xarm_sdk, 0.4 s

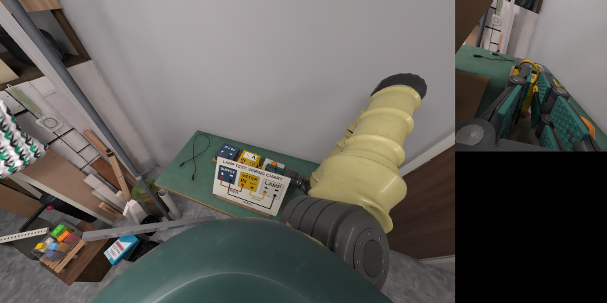R 394 -506 109, 91 41 -2, 41 -91 2, 12. Base. Head -34 49. Camera 115 -45 814, 55 -36 -75, -55 -83 0
arm.set_servo_cartesian([394.3, -506.3, 109.4, 130.3, -88.4, 74.2])
arm.set_gripper_position(90)
base.move(0.0, 0.0, 0.0)
head.move(-33.6, 48.7)

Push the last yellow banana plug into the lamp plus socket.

arm.set_servo_cartesian([393.4, -505.2, 103.7, 154.0, -88.6, 50.9])
arm.set_gripper_position(0)
base.move(-0.1, 0.0, 0.0)
head.move(-33.4, 48.7)
